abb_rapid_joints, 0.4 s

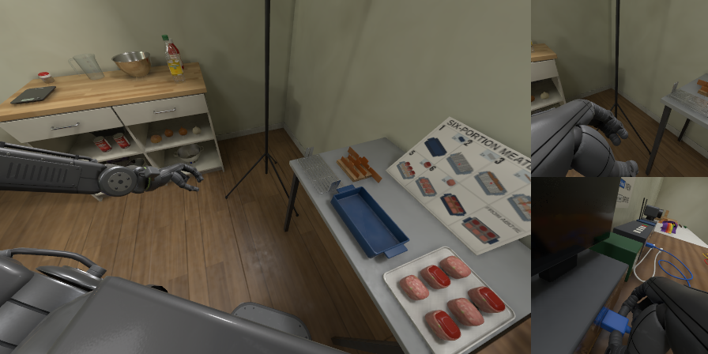R joints 4 46 31 51 -9 -71 117, 262 -796 33, 23 -38 -90, -82 -57 3, 8, tips 13 25 91, 15 52 92, 5 38 53, -8 36 47, -18 35 43. L joints -6 118 -34 130 116 10 33, 407 310 208, 14 -64 -76, -97 -25 4, 27, tips 13 -20 104, 20 -59 105, 6 -59 105, -8 -34 55, -18 -33 50. Torso joints 771. Base. Camera 126 20 638, 63 16 -76, 25 -97 0
T_ROB_R: MoveAbsJ [4.4,46.3,31.0,51.2,-9.5,-70.9,116.5], vmax, fine, tool0;
T_ROB_R: g_MoveTo 7.9;
T_ROB_R: Set_thumb [12.9,24.6,91.0];
T_ROB_R: Set_index [14.8,52.2,92.0];
T_ROB_R: Set_middle [5.4,37.9,52.7];
T_ROB_R: Set_ring [-8.4,36.0,47.2];
T_ROB_R: Set_little [-18.2,34.7,43.0];
T_ROB_L: MoveAbsJ [-6.3,117.5,-33.9,129.8,116.0,10.0,33.5], vmax, fine, tool0;
T_ROB_L: g_MoveTo 26.5;
T_ROB_L: Set_thumb [12.6,-19.7,104.4];
T_ROB_L: Set_index [19.7,-58.7,105.1];
T_ROB_L: Set_middle [5.6,-59.0,105.4];
T_ROB_L: Set_ring [-7.9,-33.8,55.0];
T_ROB_L: Set_little [-18.1,-32.6,49.7];
Set_torso [770.6];
Set_base [0.0,0.0,0.0];

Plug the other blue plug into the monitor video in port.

T_ROB_R: MoveAbsJ [2.6,45.6,32.1,53.6,-9.2,-71.8,116.5], vmax, fine, tool0;
T_ROB_R: g_MoveTo 0.0;
T_ROB_R: Set_thumb [18.7,49.9,74.8];
T_ROB_R: Set_index [20.8,27.8,72.8];
T_ROB_R: Set_middle [5.4,37.4,53.2];
T_ROB_R: Set_ring [-8.9,35.5,46.8];
T_ROB_R: Set_little [-17.7,34.0,43.7];
T_ROB_L: MoveAbsJ [-6.2,117.6,-34.1,129.9,115.9,10.1,33.5], vmax, fine, tool0;
T_ROB_L: g_MoveTo 26.7;
T_ROB_L: Set_thumb [12.2,-19.2,104.7];
T_ROB_L: Set_index [19.6,-58.6,104.8];
T_ROB_L: Set_middle [4.8,-59.2,104.6];
T_ROB_L: Set_little [-18.0,-32.7,49.8];
Set_base [0.1,-0.2,0.0];
